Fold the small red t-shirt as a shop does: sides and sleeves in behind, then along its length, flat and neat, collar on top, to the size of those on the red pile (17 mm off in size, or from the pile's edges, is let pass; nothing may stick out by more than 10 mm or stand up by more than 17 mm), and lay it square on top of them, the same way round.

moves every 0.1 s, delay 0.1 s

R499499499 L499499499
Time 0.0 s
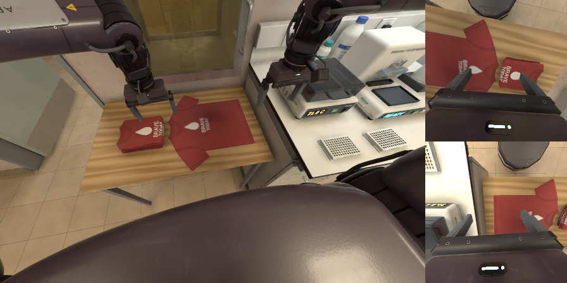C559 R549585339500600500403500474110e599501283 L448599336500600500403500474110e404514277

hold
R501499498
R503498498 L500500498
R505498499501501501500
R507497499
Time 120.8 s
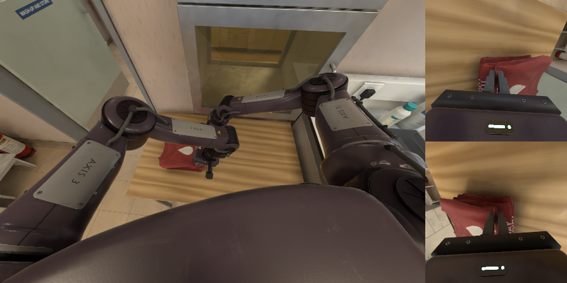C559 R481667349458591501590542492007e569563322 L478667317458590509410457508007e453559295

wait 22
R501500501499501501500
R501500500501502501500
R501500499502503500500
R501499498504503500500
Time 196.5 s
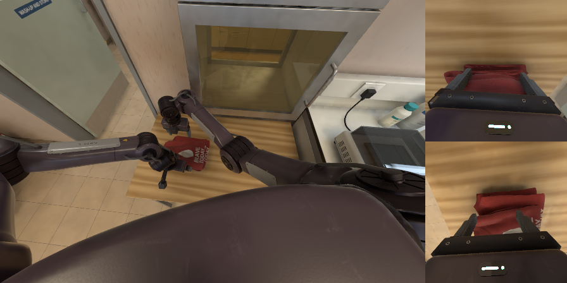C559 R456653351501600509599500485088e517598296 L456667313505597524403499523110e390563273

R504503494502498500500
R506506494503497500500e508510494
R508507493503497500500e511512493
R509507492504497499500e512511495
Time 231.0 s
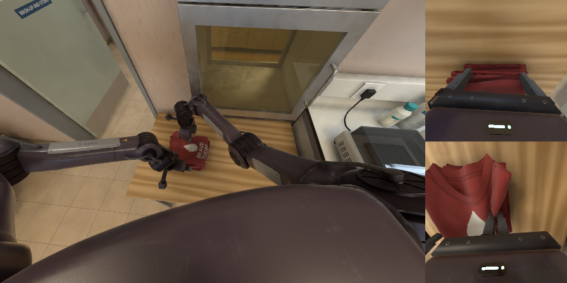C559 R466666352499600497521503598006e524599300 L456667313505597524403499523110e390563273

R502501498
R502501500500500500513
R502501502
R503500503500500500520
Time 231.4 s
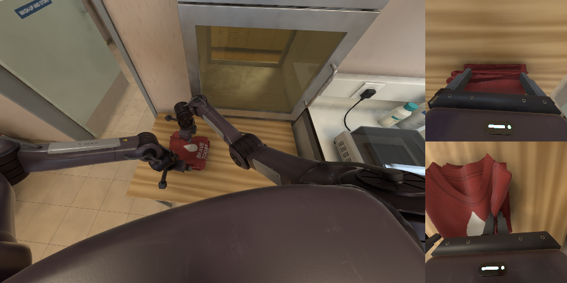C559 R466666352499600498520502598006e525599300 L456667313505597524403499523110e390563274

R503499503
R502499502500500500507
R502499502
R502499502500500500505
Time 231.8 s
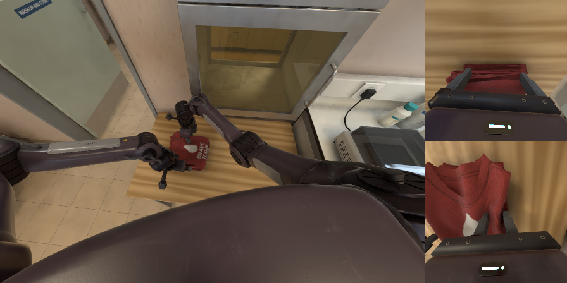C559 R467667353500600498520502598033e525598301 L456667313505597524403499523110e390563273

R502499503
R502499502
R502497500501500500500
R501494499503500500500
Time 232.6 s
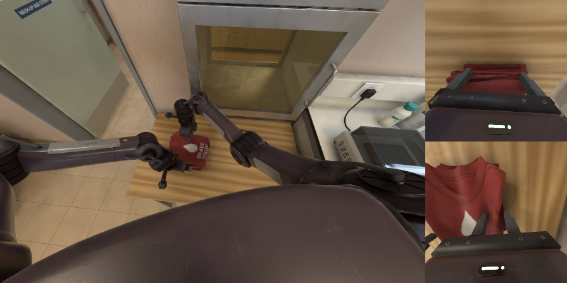C559 R467663355501600503520497598038e525599300 L456667313505597524403499523110e390563273

R500488499505500499500e499505494
R500489499505499500507e500506493
R498490498504499501500e501505495
R496491499503499502514e501503497
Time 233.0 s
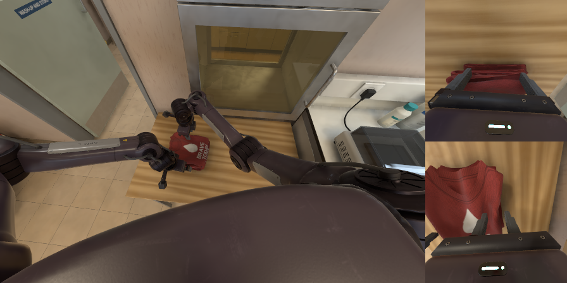C559 R466659355501599511519489598038e525602297 L456667313505597524403499523110e390563273

R493491499503499503500
R492491499504498503524
R490492499504498502500
R489492500504499502512
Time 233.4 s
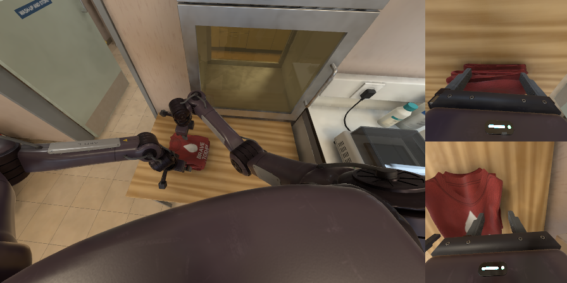C559 R463655355498599516518485597061e526603296 L456667313505597524403499523110e390563273

R488493500503499503500
R489495500503499502504
R491496499502499502500
R494497499
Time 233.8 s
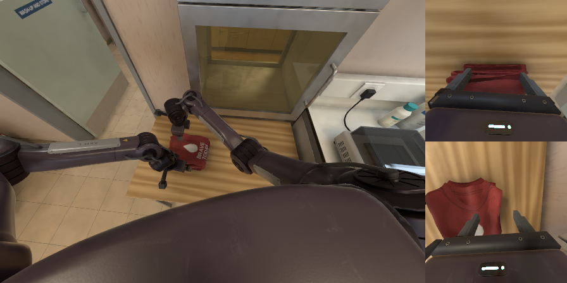C559 R458653356494598521517480597077e526602297 L456667313505597524403499523110e390563273

R498498499501500501500
hold
hold
hold
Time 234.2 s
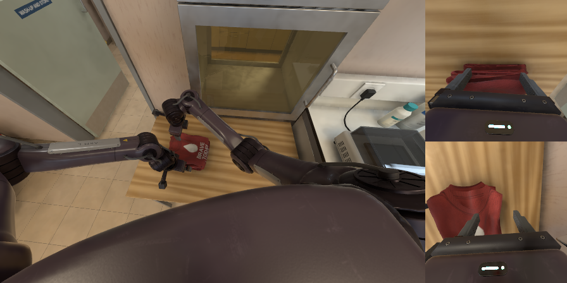C559 R456652356493597522517479596077e526602297 L456667313505597524403499523110e390563273

L500499495
L499499491
L499499488
L500497488
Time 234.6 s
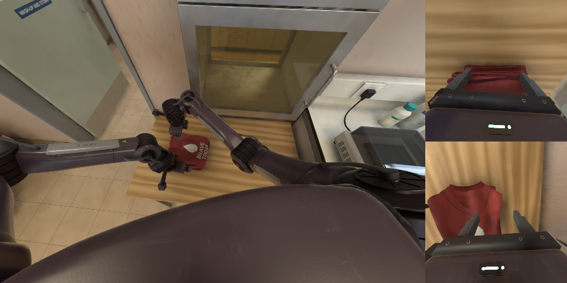C559 R456652356493597522517479596077e526602297 L455667311505597524403499523110e389563273

L501490492499500500500
L503482496
L505477498500499500500
L506476498
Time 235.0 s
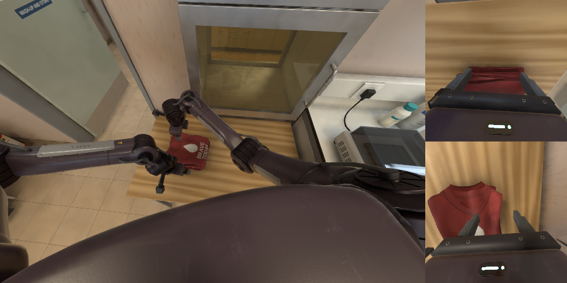C559 R456652356493597522517479596077e526602297 L456663308505597523403500523110e388561271

L506477500499499500500e504487506
L506479501497498501500
L508480503497498501500
L509481504497498501500
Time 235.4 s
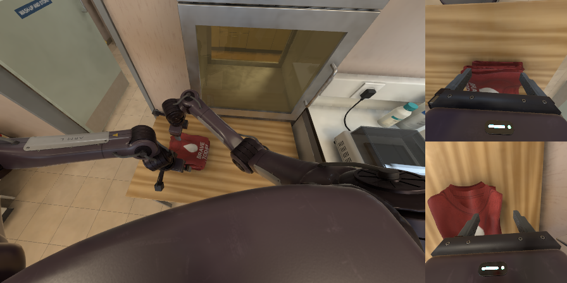C559 R456652356493597522517479596077e526602297 L458653308505597522402500521110e389556274

L509481506
L509481507498498500500
L510481508497498500500
L511482509497498501500
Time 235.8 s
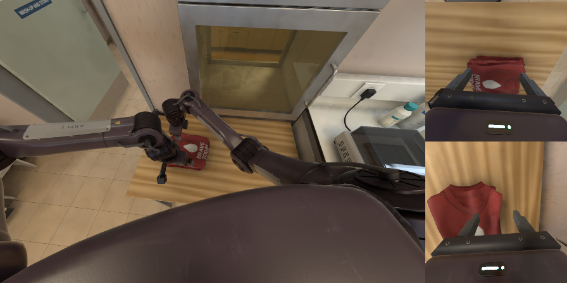C559 R456652356493597522517479596077e526602297 L461645310503598519402500518110e392552277

L511485510498498501500
R501499499 L511487510498499501500
L508490507e511490508
L506493504499499500500e509488506
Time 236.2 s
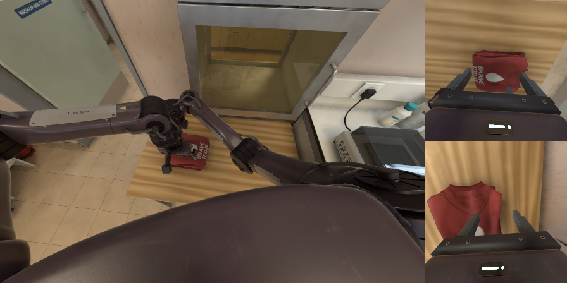C559 R456652356493597522517479596077e526602297 L465638315502599515401500515110e398549282

L503496502
hold
hold
hold
hold
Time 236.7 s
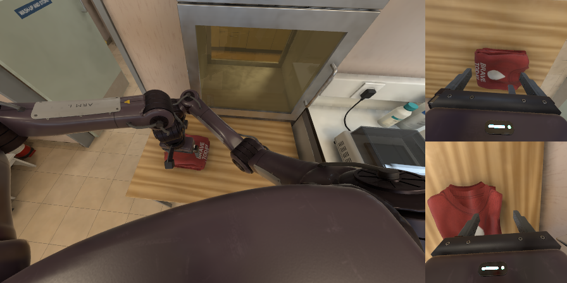C559 R456652356493597522517479596077e526602297 L467636316502599514401500514110e400546283

L500500499
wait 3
R506499498499500499486
R511499497498499498460
R515501496496499498500
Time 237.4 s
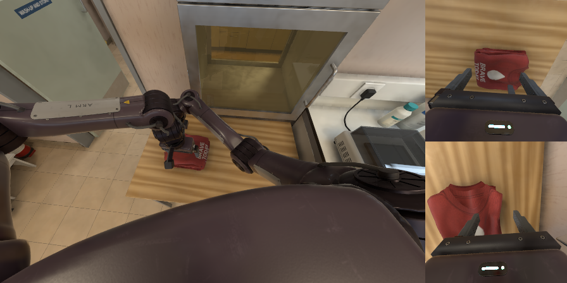C559 R457652355494597522516479596077e526602297 L466636316502599514401500514110e400546283

R519503496495500498460e496504493
R519505495495500497460e496506490
R517505495495500496465e495504491
R515506496495500496500
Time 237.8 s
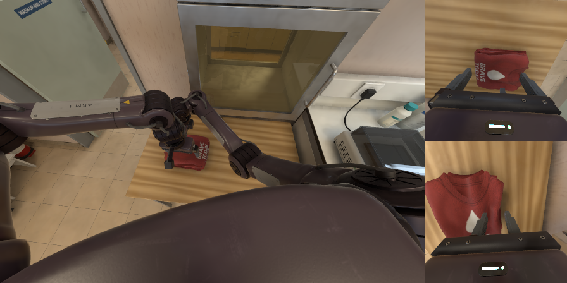C559 R464654354497599515515485598031e524605293 L466636316502599514401500514110e400546283

R512507496496500497500
R510509497497500498500
R508511498
R506510498
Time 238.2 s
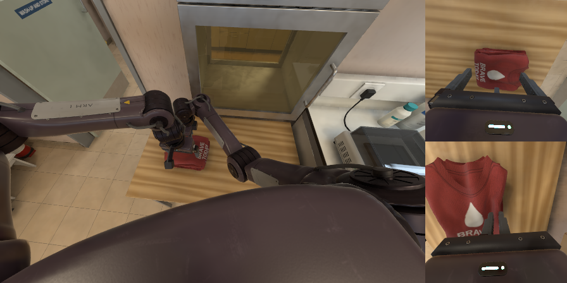C559 R469658353501600509514491599011e523605291 L466637316502599514401500514110e400546283

R504508498
R502508499
R501508499
R501507500
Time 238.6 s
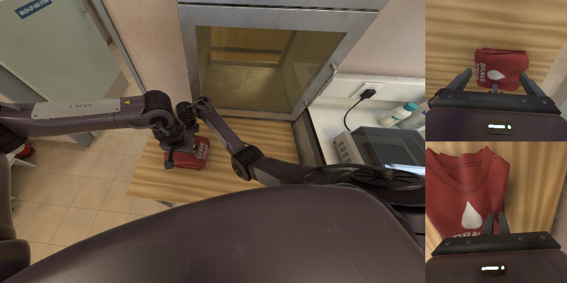C559 R470663353502600508514491599011e528606293 L466637316502599514401500514110e400546283

R501507501
R501506501
R501505501
R501503501
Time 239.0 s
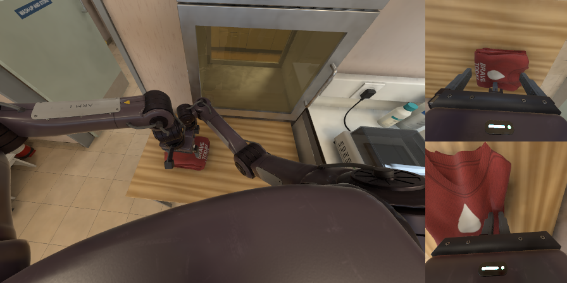C559 R470666354502600508514491599011e529606295 L466637316502599514401500514110e400546283

R501501500
R501500501
R501500501
hold
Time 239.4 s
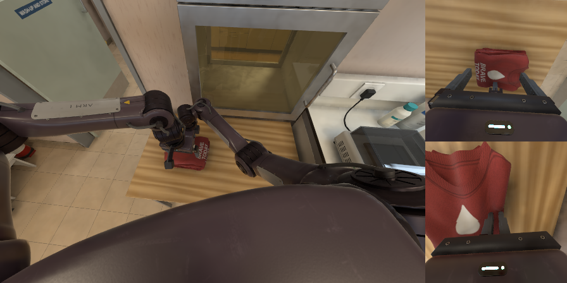C559 R470667354501600508514491599011e530605296 L466636316502599514401500514110e400546283

R501499500
R501495500
R501491499
R500486499
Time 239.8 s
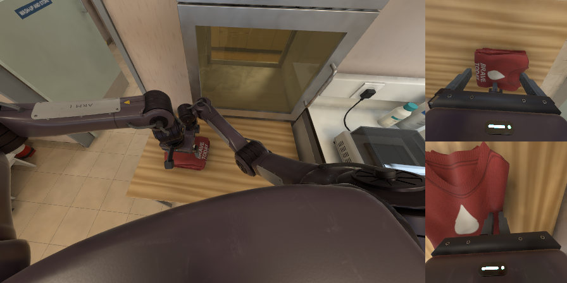C559 R471666355501600508515492599011e529605296 L466637316502599514401500514110e400546283

R500482499
R498484499
R494488498
R488491500
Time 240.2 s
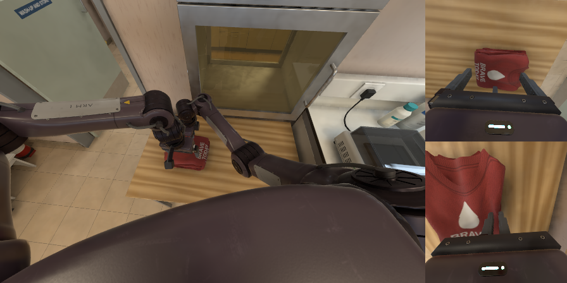C559 R470660355501600509514491599011e525604295 L466637316502599514401500514110e400546283

R482493501
R479495502
R478497501
R480499501
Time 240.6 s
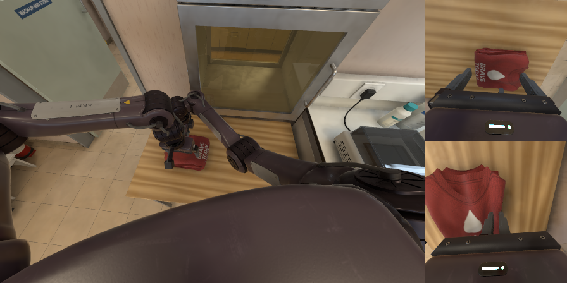C559 R461657356502600508514492599011e521598299 L466637316502599514401500514110e400546283

R482501502e490478514
R483502502e488475515
R485503503e487476511
R488503501e488481507
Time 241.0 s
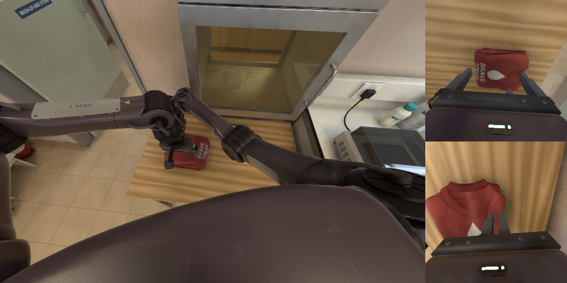C559 R454658357502600508514491599011e517591303 L466636316502599514401500514110e400546283

R493502500e491486504
R498501499
R500499499
hold
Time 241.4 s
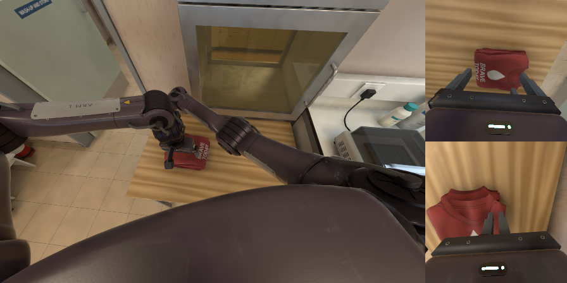C559 R450660358502600509515491599011e514586304 L467636316502599514401500514110e400546283

hold
R502502498
R502506498
R503508498
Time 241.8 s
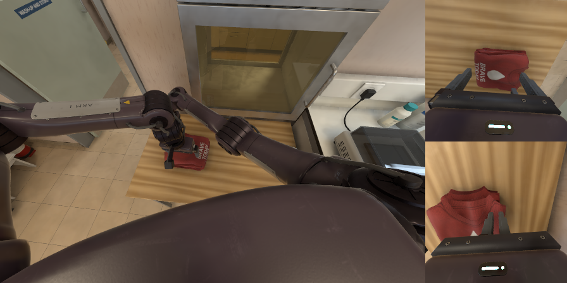C559 R450660358501600509514491599011e514586304 L466636316502599514401500514110e400546283

R502508498
R502508499
R501507499
R501505498
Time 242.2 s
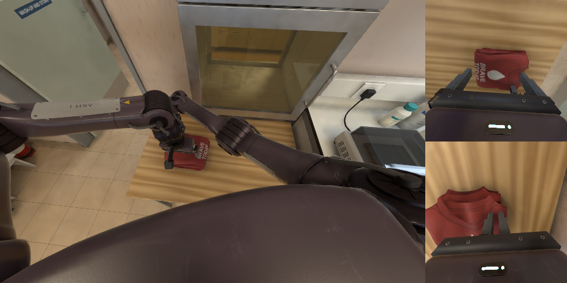C559 R450664358502600508515491599011e514586304 L466636316502599514401500514110e400546283

R502504498
R502502498
R502501498
hold
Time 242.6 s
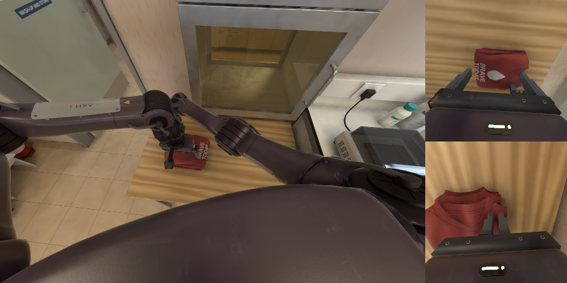C559 R450667358501600509514491599011e513586304 L466636316502599514401500514110e400546283

R501500497
R501500495
R501500494
R502499494
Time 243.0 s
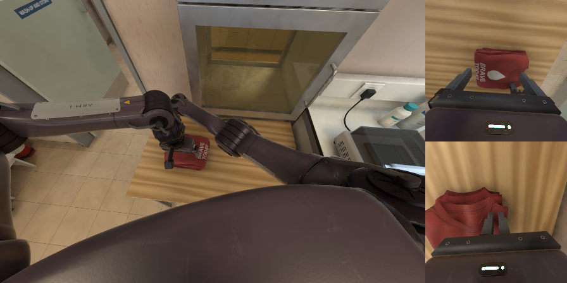C559 R450667357501600509514491599010e513586303 L466636316502599514401500514110e400546283

R501499494
R501500494
R501500493
R501500494
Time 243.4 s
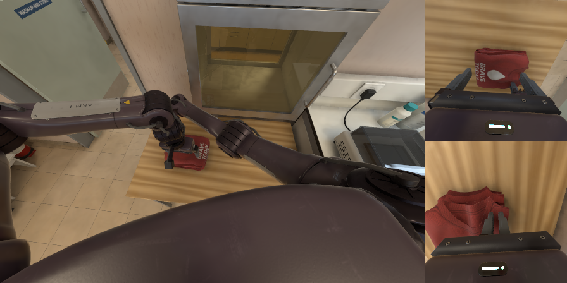C559 R449667356501600509514491599010e514588303 L466636316502599514401500514110e400546283

R501499494
R501499495
R501500496
hold
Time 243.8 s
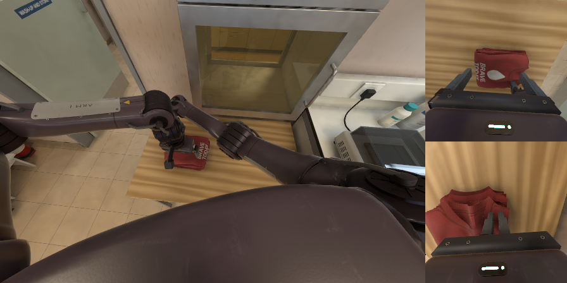C559 R449667354501600509514491599010e515589302 L466636316502599514401500514110e400546283

hold
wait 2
R501497498
R502494498
R502491498
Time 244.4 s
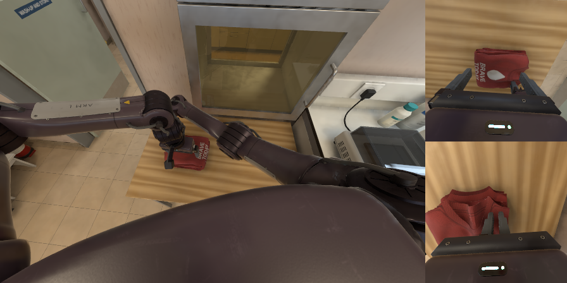C559 R449666354502600509514491599011e515589302 L466636316502599514401500514110e400546283

R502489499
R501488500
R501487500
R501487499
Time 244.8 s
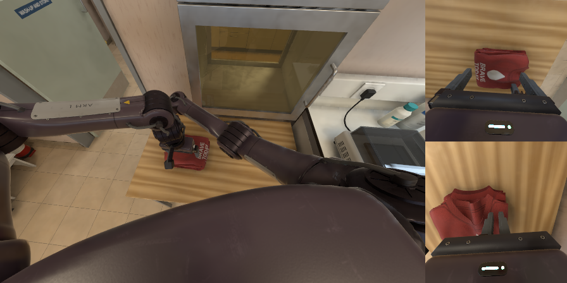C559 R449662354501600509514491599011e515589303 L466636316502599514401500514110e400546283

R501488499
R502490499
R502493498
R501496498
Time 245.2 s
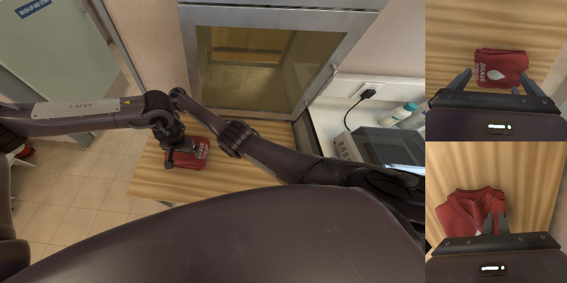C559 R449658354501600509515491599011e515588303 L466636316502599514401500514110e400546283

hold
hold
R502499499
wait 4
R502498498
hold
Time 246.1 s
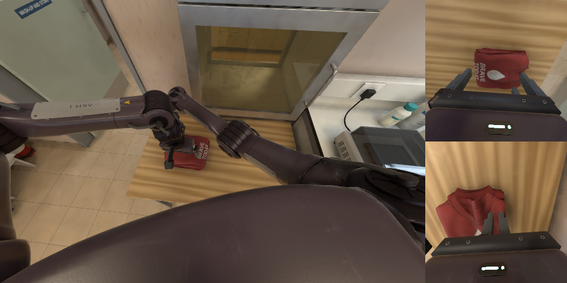C559 R449657354501600509514491599011e515588303 L466636316502599514401500514110e400546283

R502499499
hold
L502502499500500500485
L503506500499500500500
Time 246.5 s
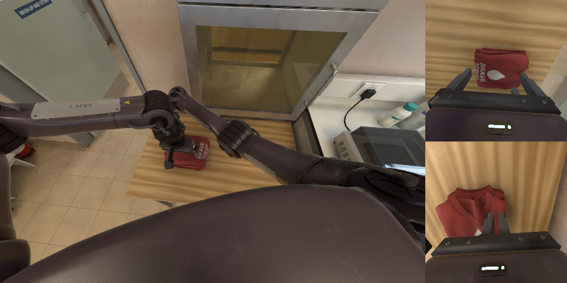C559 R450657354501600509514491599011e515588303 L466636316502599514401500514110e400546283

L504512501498500501460
L506518502497500501463
L507521502497500500460
L506521502497500500473
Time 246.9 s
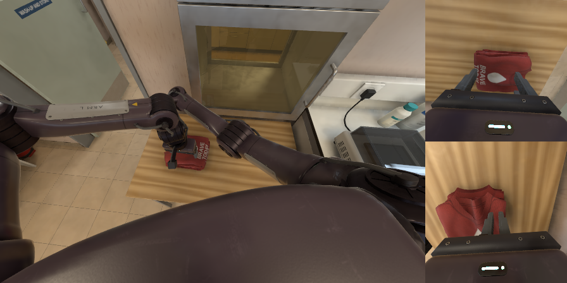C559 R450657354501600509514491599011e515588303 L468643317501599510401500514070e404551285

L506521502497501501477
L505522501497500501500
L505522500498500500496
L505522500e510509504
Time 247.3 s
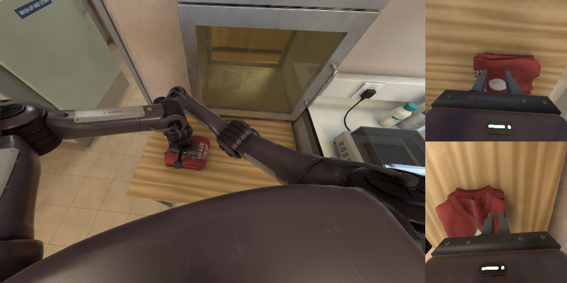C559 R449657354501600509514491599011e515588303 L470653318501600505401500515036e408557288

L504519500e508508503
L503514500
L502511499
L501509500
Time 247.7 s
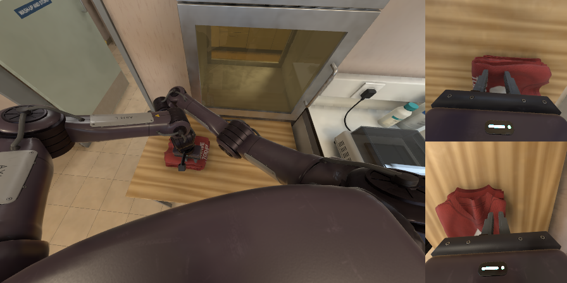C559 R450657354501600509515491599011e515588303 L472661318501600505401500515036e411559288

L500509499500500500497
L500508498
L500507498
L501505497500500500496
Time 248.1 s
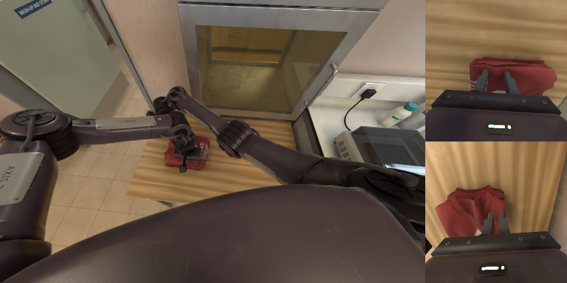C559 R450657354501600509514491599011e515588303 L472664318501600505401500515036e411561288

L501504497500500500509
L500503497
L500502497
L500501496
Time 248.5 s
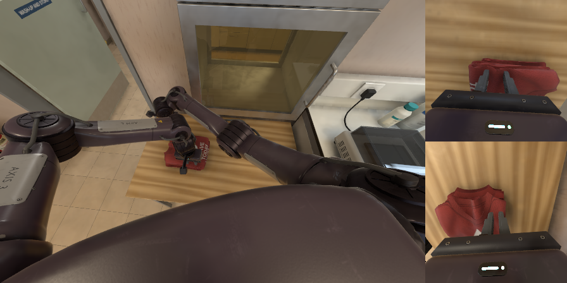C559 R449657354501600509514491599011e515588303 L471666318501600505401500515032e411563288

hold
hold
L500498498
L500495498
